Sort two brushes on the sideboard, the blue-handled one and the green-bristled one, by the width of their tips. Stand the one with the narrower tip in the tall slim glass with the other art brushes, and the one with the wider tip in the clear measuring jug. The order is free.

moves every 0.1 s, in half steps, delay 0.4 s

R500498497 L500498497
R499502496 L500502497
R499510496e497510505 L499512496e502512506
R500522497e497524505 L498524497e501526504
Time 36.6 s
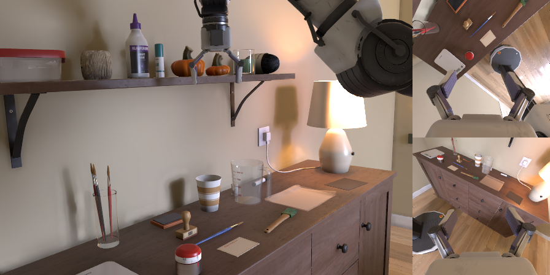C509 R713530512414542528522481596096e768459435 L507504486500600500600500503096e502427410

R500534497e497536505 L499536498e504538505
R499544498e496542508 L500546497e502542506
R500556497e494546512 L500556497e498548507
R500550497e496544511 L500550497e499546506
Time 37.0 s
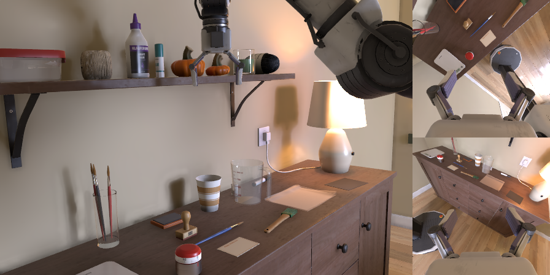C509 R713533512414542528522481596096e768461435 L507506486500600500600500503096e502430410

R500540497e497540505 L499542498e502542506
R499538496e497540505 L499540496e504542505
R499540496e497540505 L499540496e502542506
R500538497e497540505 L500540497e504540505
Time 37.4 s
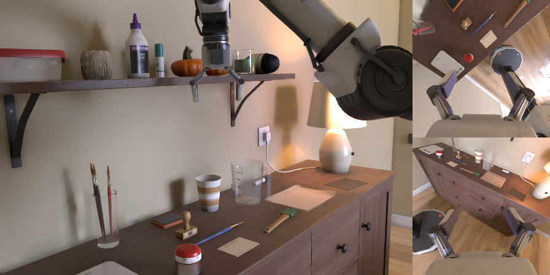C509 R713545512414542528522481596096e767471436 L507518486500600500600500503096e501439411

R500538497e497540505 L499540498e504540505
R499540498e497540505 L500542497e504542505
R499544498e495542507 L500544497e502544506
R500542497e497542505 L500542497e504542505
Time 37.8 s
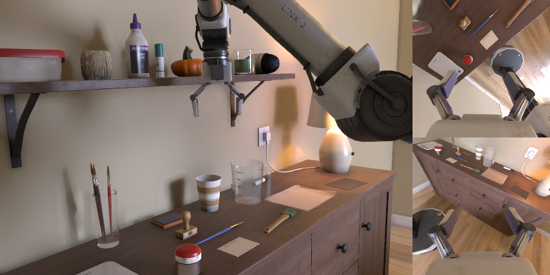C509 R713552512414542528522481596096e768479436 L507526486500600500600500503096e501448411

R500540497e498542504 L498540497e504542505
R500542497e498542504 L499542496e501544504
R500542497e497542505 L500542497e502542506
R500536497e497540502 L499538498e504540505
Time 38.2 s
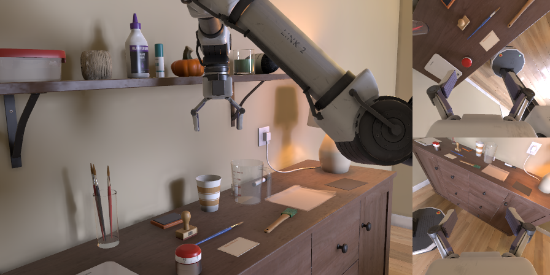C509 R713563512414542528522481596096e767489436 L507536486500600500600500503096e501457411

R500528497e499538498 L499530498e507538502
R499516496e499526498 L500518497e507524502
R499504496
hold
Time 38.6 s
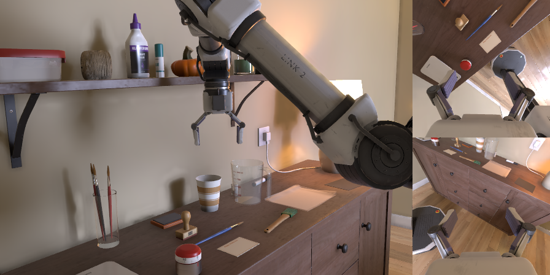C509 R713570512414542528522481596096e767498436 L507544486500600500600500503096e501466411

hold
hold
hold
L514514515496504501500
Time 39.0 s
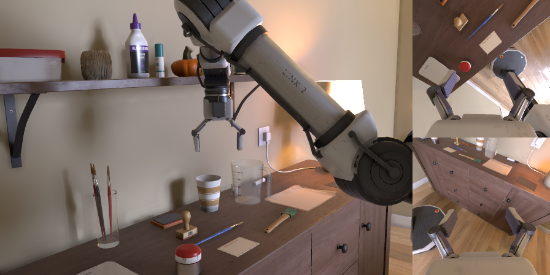C509 R713573512414542528522481596096e768501435 L507546486500600500600500503096e502469410

L533530533491510502500
L552548553488514504500
L563556565485516504500
L567560569485518504500
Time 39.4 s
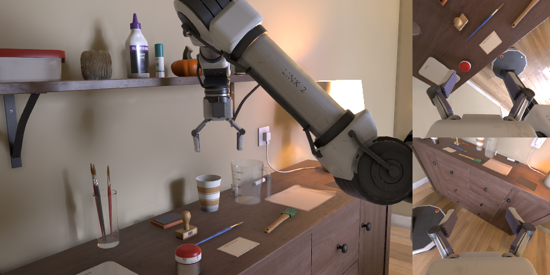C509 R713572512414542528522481596096e768501435 L508547487500600499600500502096e504468413

L566562568485520504500
L566562565487520503500
L566562565487518503489
L566562565488518501500
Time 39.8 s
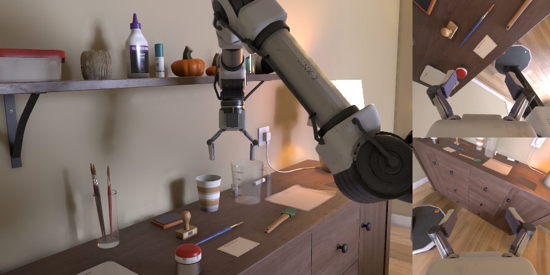C509 R713573512414542528522481596096e768501435 L522560502495599486599504489096e523465438

L566564565488520501483
L569564565488520501500
L569564565490520503488
L568564564490522503500
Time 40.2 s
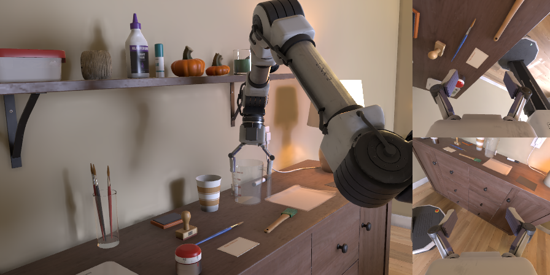C509 R713573512414542528522481596096e768501435 L534571514490597478597504477085e544475460

L568564561488522501488
L570566560488524501500
L565566553487526503500
L547556534487522503500
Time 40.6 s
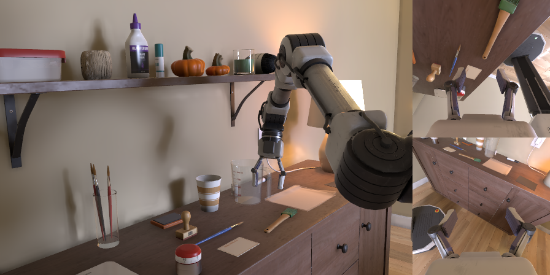C509 R713573512414542528522481596096e768501435 L550586530483594469592504461060e560493476

L524542514488518501500
L503532498
L493528488500504500500
L493516488
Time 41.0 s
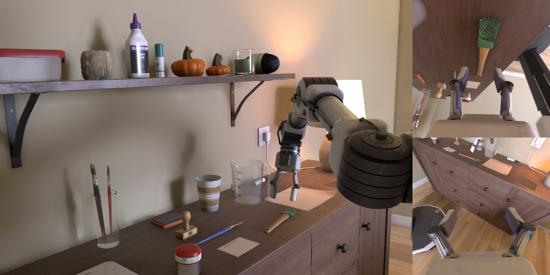C509 R713573512414542528522481596096e768501434 L562598540476590463584501446052e571519485

L495504494
hold
hold
hold
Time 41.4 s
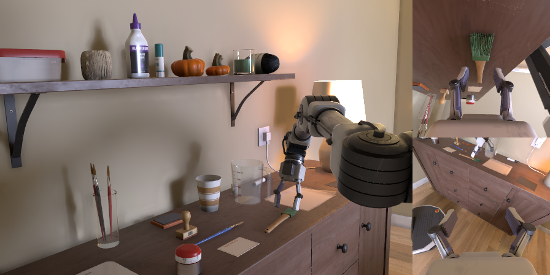C509 R713573512414542528522481596096e768501434 L562603538474589463582500443052e572524486

hold
hold
L497498492
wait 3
L494514492
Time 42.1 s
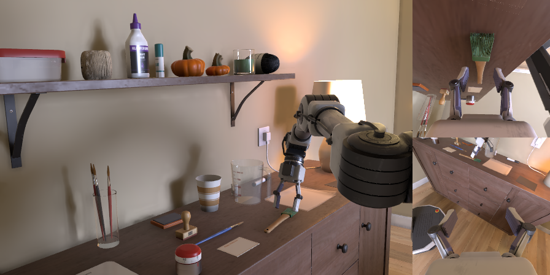C509 R713573512414542528522481596096e768501435 L562603538474589463582500443052e571523486

L490530487
L489532486
L491520489
L494508492
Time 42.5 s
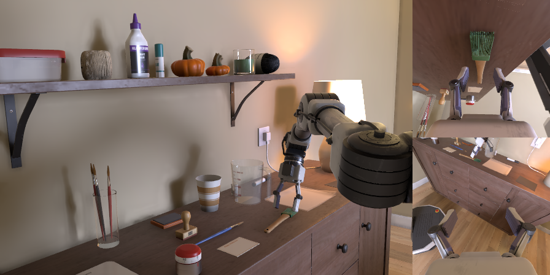C509 R713573512414542528522481596096e768501435 L561603538474589463582500443052e571523486

hold
hold
hold
L498500497500500500460
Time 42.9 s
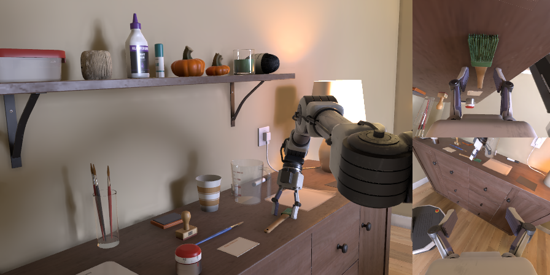C509 R713573512414542528522481596096e768501435 L560609536474589463582500443053e570524486

L499500496500500500460
L499500496500500500460
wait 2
L498502497500500500460
L496504498500500500465
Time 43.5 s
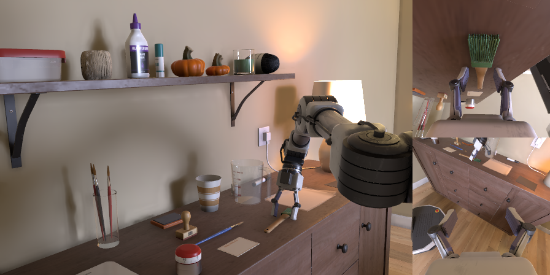C509 R713573512414542528522481596096e768501435 L560609536474589463582500443052e570524486

hold
hold
hold
L498482497
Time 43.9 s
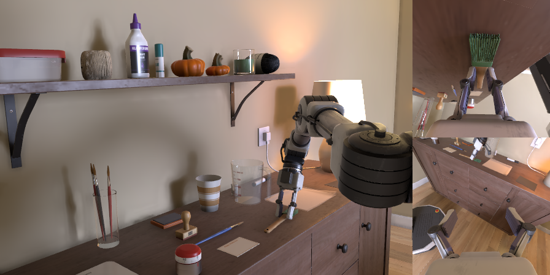C509 R713573512414542528522481596096e768501435 L560609536474589462582500443023e570525486

L499460498502500496500
L500440500509498488500
L500436500517498479500
L498434504523496474500
L497434510526496472500
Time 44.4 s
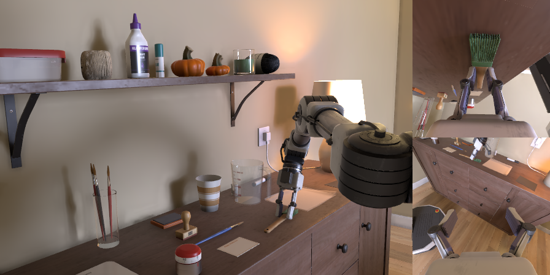C509 R713573512414542528522481596096e768501435 L560607536474589463582500443023e570521485

L497438515526496472500
L495444517526496472500
L495446517527496473500
L495446517530496474500
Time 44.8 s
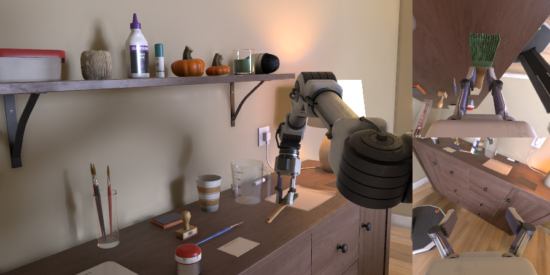C509 R713573512414542528522481596096e768501434 L560592538491597477583494445023e565503480

L494448515529496475500
L494450515529496475500
L494450518529496475500
L494450518530496477500
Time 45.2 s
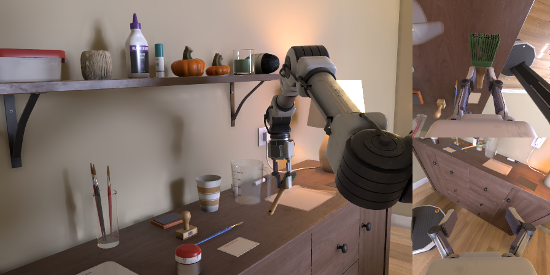C509 R713573512414542528522481596096e768501435 L560583541508599494583490445023e558490474

L492450516530494477500
L492450516530494477500
L491448517531494478500
L489448519531492478500
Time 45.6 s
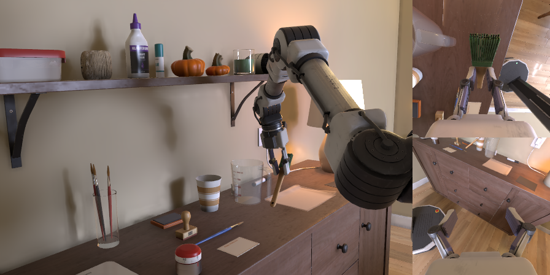C509 R713573512414542528522481596096e768501435 L559571546528594518582486445023e550481467

L488448517532492480500
L485448517532490480500
L484446518532490480500
L481444518534488481500
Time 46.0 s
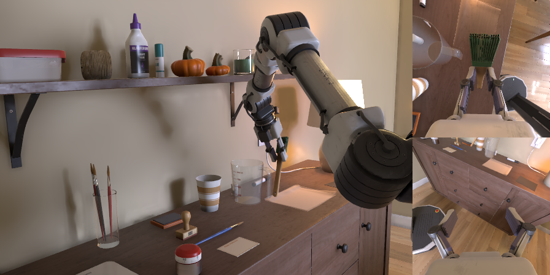C509 R713573512414542528522481596096e768501435 L557560550540583539583485446023e542476460

L476444519533488484500
L472444519533486484500
L464448523533486484500
L459454525534484488500
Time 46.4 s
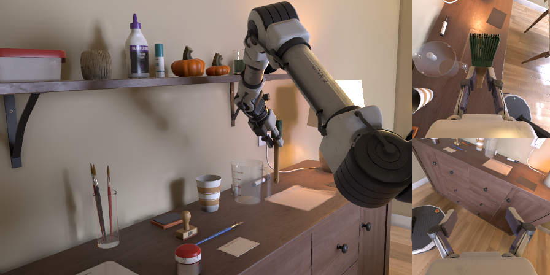C509 R713573512414542528522481596096e768501435 L555551554547567557584486448023e534473454

L448468528535482493500
L442484530533480497500
L439506530528482501500
L443520527525482503500
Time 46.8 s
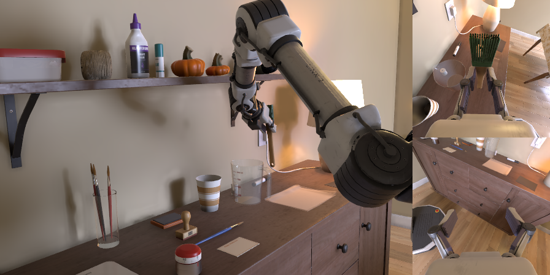C509 R713573512414542528522481596096e768501435 L549540559546547575588488453023e528473451

L453524521518486504500
L467520513512490503500
L484510505507494502500
L494502499
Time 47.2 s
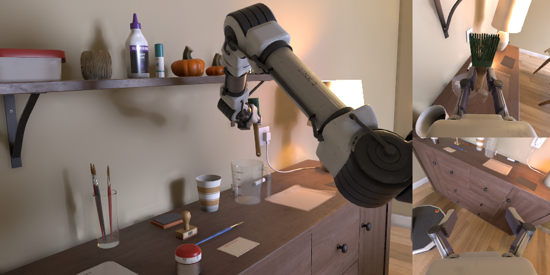C509 R713573512414542528522481596096e768501435 L536539566535526590593497464023e522479453

hold
hold
hold
hold
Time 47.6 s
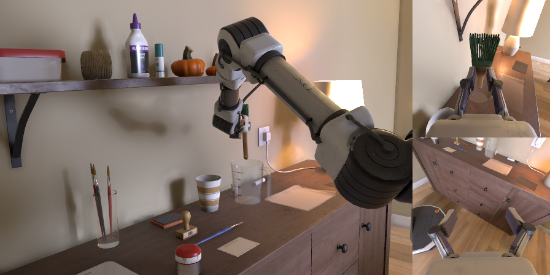C509 R713573512414542528522481596096e768501435 L531542568530521593595500469023e521482455

hold
L502498499
hold
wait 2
L501516504492500503500
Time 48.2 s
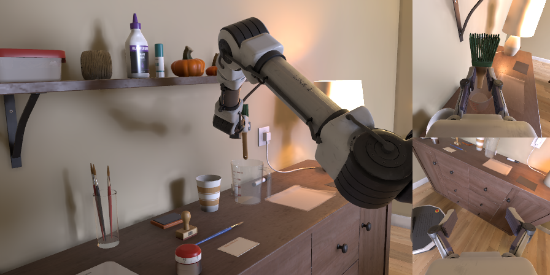C509 R713573512414542528522481596096e768501435 L532542568530522593595500469023e521482455

L503534513484500505500
L507550522475500507500
L511558527469500509500
L509564528467500510500
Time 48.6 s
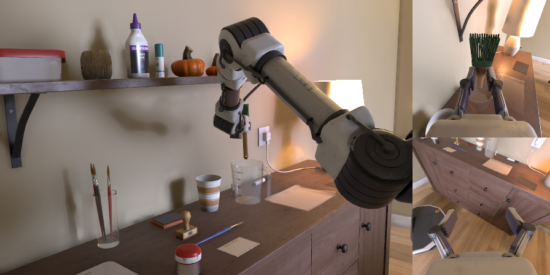C509 R713573512414542528522481596096e768501435 L532543569530523592595500469023e522482456

L509564528467498510500
L509564528469498512500
L509564528470498511500
L507562525472498509500
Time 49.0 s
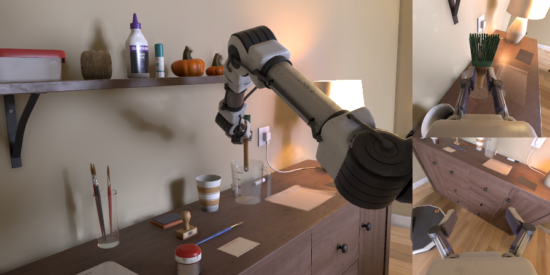C509 R713573512414542528522481596096e768501435 L534555575529544585595500468023e529487464

L506556521475500507500
L504546515479500506500
L502538509484498505500
L502528506488498504500
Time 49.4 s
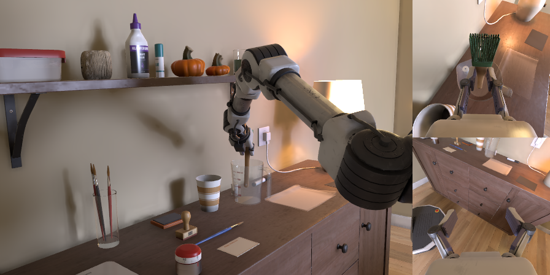C509 R713573512414542528522481596096e768501435 L536571582524566572595500469023e536497473

L504520505492500503500
L500514503
L500510500496500501500
L499504498
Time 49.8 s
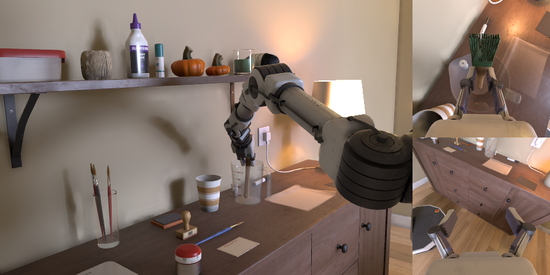C509 R713573512414542528522481596096e768501434 L537578585521574564595500469023e540506478

hold
hold
hold
hold
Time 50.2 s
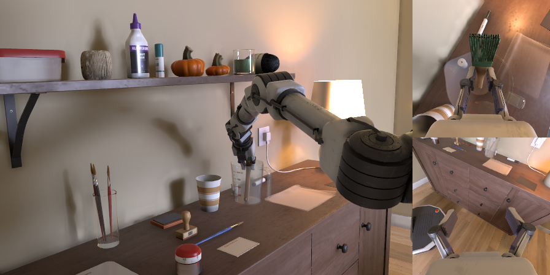C509 R713573512414542528522481596096e768501434 L537580586520576562595500469023e541510480

L499498496500500500515
hold
hold
hold
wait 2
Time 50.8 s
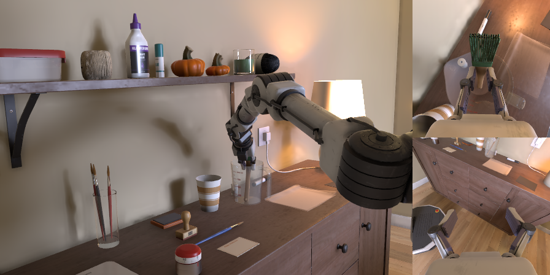C509 R713573512414542528522481596096e768501435 L537580586520576562595500469032e541510480

L495484487
L490468475
L488448461
L489438453501500502500
L502436450506496508500
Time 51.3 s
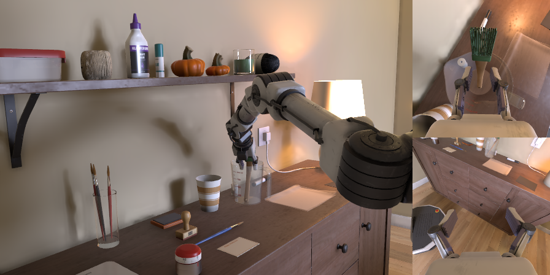C509 R713573512414542528522481596096e768501435 L537580585520576562595500469038e541508479

L521444453510496515500
L540458451499506518500
L551474445485516517500
L543490441473522514500
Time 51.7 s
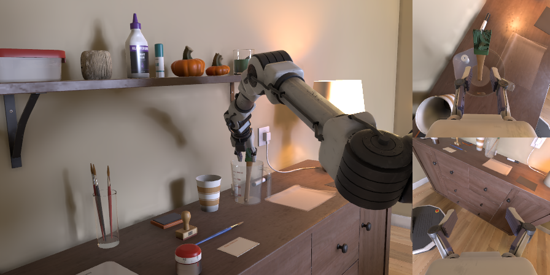C509 R713573512414542528522481596096e768501434 L536568577518575564595503470038e539493471

L530500441469524512500
L515508438467522510500
L507510434469522512500
L499514430467520513500
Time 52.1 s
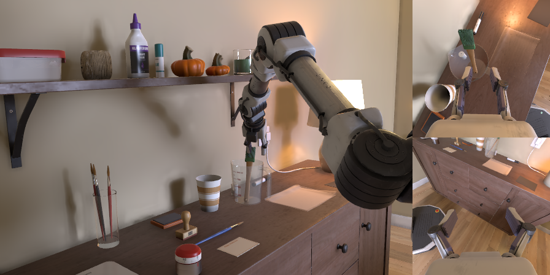C509 R713573512414542528522481596096e768501435 L546562564514582555591511460038e544480465

L492518428465518514500
L482526428467516516500
L473532433468514517500
L465538436468512520500
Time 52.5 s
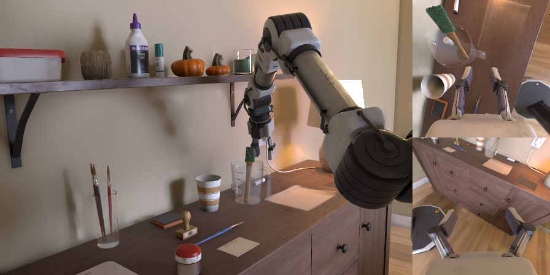C509 R713573512414542528522481596096e768501435 L547564553514592536584509446038e546477463

L457546439466510522500
L452552446466508524500
L449558454466508524500
L446562461469506525500
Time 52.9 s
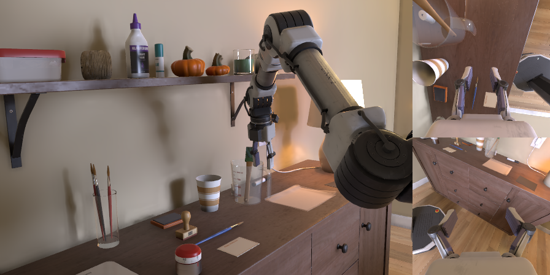C509 R713573512414542528522481596096e768501435 L543570539505599514577505436038e546477463

L443566466470506526497
L444570468470506526500
L448570470470504526500
L458564472474502523500
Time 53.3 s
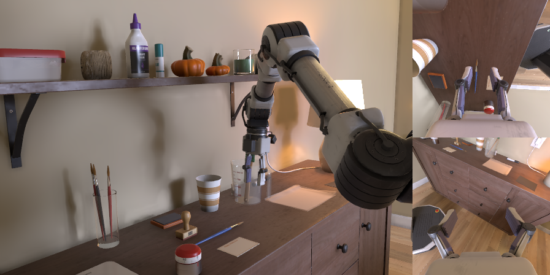C509 R713573512414542528522481596096e768501435 L531583529486598489572502431038e545485468

L469556476482502516500
L478546482490502510500
L483532485
L490516490
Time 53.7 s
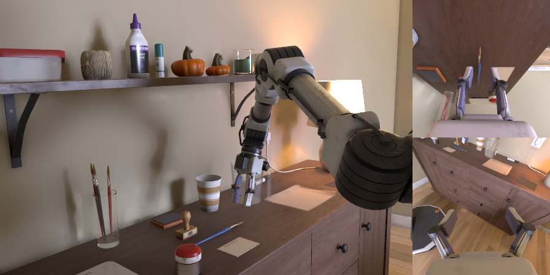C509 R713573512414542528522481596096e768501435 L522597523471591471570499428035e546498476

L496506495
hold
hold
hold
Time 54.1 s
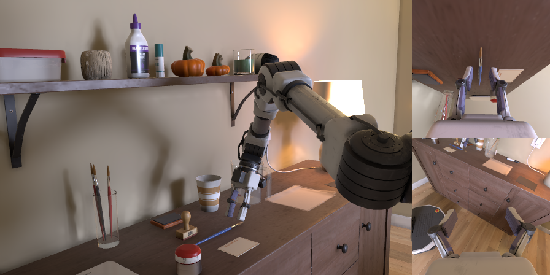C509 R713573512414542528522481596096e768501435 L519603521468589468569499428035e545503478

L492512493
L487526490501500502500
L487528490
L491520492
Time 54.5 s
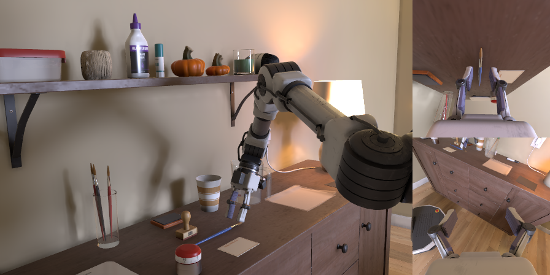C509 R713573512414542528522481596096e768501435 L520603521468589468569500428035e545504478

L495508494
hold
hold
L498500497
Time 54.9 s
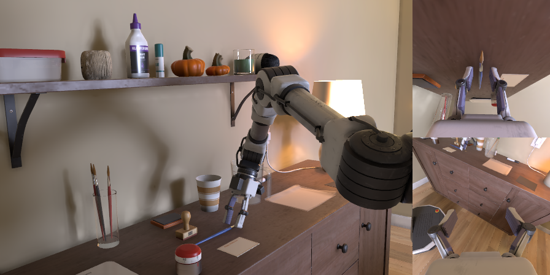C509 R713573512414542528522481596096e768501435 L518608520467589469569500428035e544506479

hold
hold
L499498498500500500465
hold
hold
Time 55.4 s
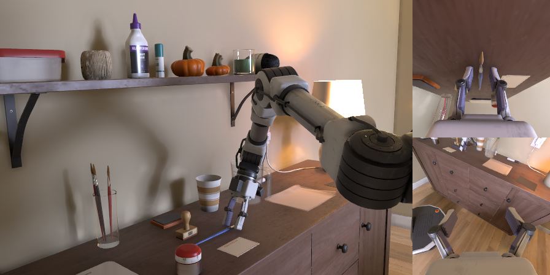C509 R713573512414542528522481596096e768501435 L517609520467589469569500428035e543506479

hold
hold
hold
hold
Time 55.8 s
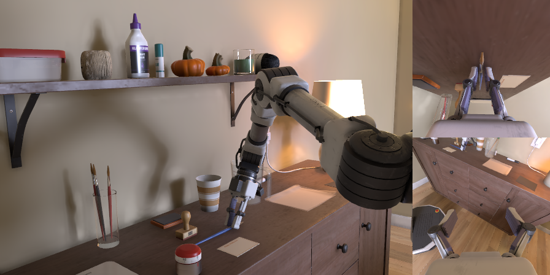C509 R713573512414542528522481596096e768501435 L517609520467589469569500428006e543506479

hold
L498482497
L498462497503498500500
L498452497512490503500
L496452495522484506500
L489448493528480506500
L485446491531478507500
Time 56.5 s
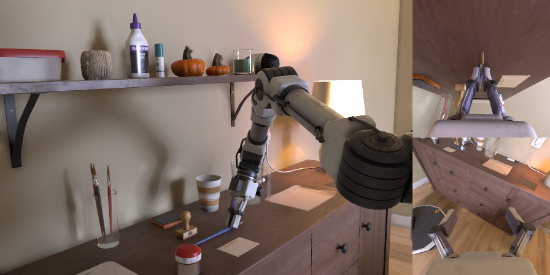C509 R713573512414542528522481596096e768501435 L517606520467589469569501428006e543503478

L480444490531478507500
L476444489531480507500
L472442487532480508500
L469442486535480508500
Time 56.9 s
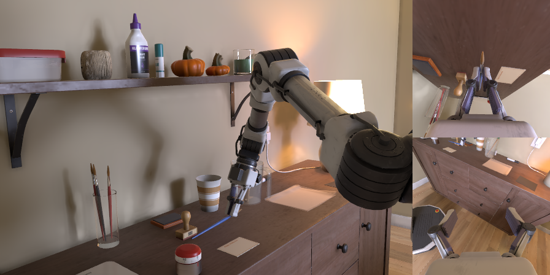C509 R713573512414542528522481596096e768501435 L516596519466592480577514438006e540491471

L467442487533480507500
L466444486532480508500
L463444486532480508500
L465444487532480508500
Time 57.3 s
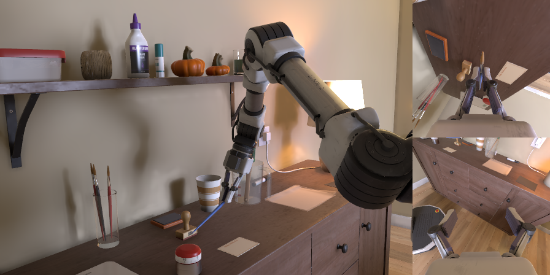C509 R713573512414542528522481596096e768501435 L511584517463593497584531455006e533478459

L463444486535480508500
L463446486535482508500
L462446487535482508500
L463446488533480510500
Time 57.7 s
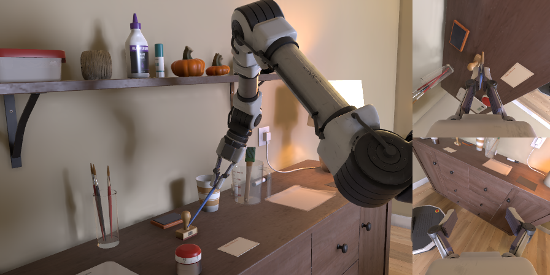C509 R713573512414542528522481596096e768501435 L504573515458590513587544477006e525471446

L464448490533480510500
L464452490533482510500
L464454490533482510500
L463454491534482511500
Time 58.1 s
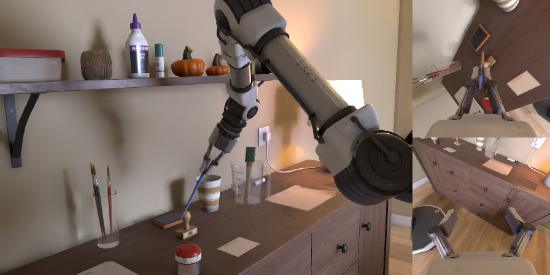C509 R713573512414542528522481596096e768501435 L497561512450582529586552500006e516468434

L463456491534482511500
L464458493534482511500
L464460493534482511500
L464462493533482513500
